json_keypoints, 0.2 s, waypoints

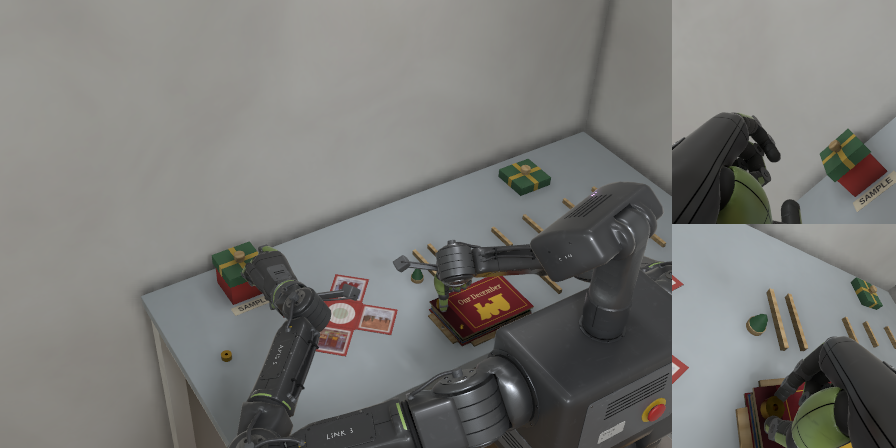R 483 -65 842, -1 0 -100, 79 -61 0, 7, tips 14 31 124, 16 61 126, 6 45 70, -10 41 63, -22 40 56. L 570 294 992, 58 7 -81, -81 12 -57, 24, tips 16 -20 107, 16 -74 108, 6 -43 74, -10 -40 66, -22 -40 59. Base. Camera -649 836 2250, 67 -38 -64, -50 -87 0
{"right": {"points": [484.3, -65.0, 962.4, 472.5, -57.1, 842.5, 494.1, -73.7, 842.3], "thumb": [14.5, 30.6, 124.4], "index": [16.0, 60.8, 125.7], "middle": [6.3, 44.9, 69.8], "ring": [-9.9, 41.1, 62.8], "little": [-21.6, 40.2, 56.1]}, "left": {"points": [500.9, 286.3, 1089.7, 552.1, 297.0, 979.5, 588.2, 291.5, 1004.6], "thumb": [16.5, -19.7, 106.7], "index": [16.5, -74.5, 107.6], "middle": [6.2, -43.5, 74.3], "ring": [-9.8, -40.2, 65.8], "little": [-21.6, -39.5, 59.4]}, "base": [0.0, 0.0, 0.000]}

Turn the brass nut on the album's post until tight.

{"right": {"points": [484.8, -64.4, 962.8, 470.5, -54.4, 842.9, 497.2, -74.8, 842.7], "thumb": [16.9, 26.0, 124.4], "index": [14.9, 66.0, 125.7], "middle": [6.2, 44.8, 69.8], "ring": [-10.0, 41.1, 62.5], "little": [-21.0, 40.3, 55.6]}, "left": {"points": [501.1, 286.4, 1089.5, 552.4, 297.2, 979.4, 588.3, 291.7, 1004.3], "thumb": [16.1, -19.1, 106.8], "index": [16.0, -74.5, 107.6], "middle": [6.3, -43.4, 73.7], "little": [-21.4, -39.5, 58.8]}, "base": [0.2, 0.0, 0.000]}
